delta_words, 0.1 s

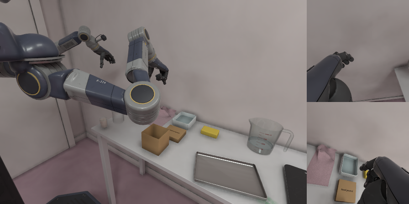R 12 197 702, -7 100 6, 80 2 60, 72, tips 15 -12 123, 16 105 124, 6 43 74, -10 40 66, -21 39 60. L -312 156 1032, 17 99 1, -30 6 -95, 96, tips 15 28 113, 21 -122 113, 4 -124 114, -13 -122 112, -29 -118 91. Camera 499, 0 38 92, 100 0 0

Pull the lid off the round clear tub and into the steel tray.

R left 6 down 14 away 47 tipaway 3 ccw 6 tipleft 4 close 1t500500500i500500500m500500500r500500500l500500500 L right 30 down 25 near 1 ccw 5 tipright 7t500500500i500503503m500504503r500503502l501502502
